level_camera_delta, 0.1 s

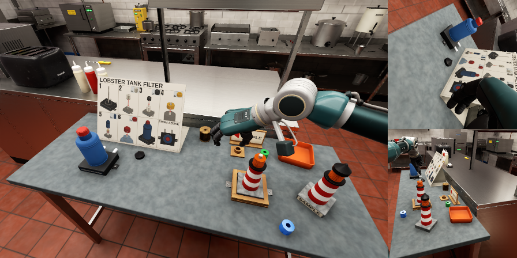R 109 362 373, 5 94 34, -99 0 17, 56, tips 15 11 124, 24 82 125, 6 82 126, -10 40 65, -21 39 58. Base. Camera 1398, 0 64 77, 100 0 0

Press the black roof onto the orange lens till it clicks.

R446499515500496501501t500500500i500500500m500500500r500500501l501500501 B500500500
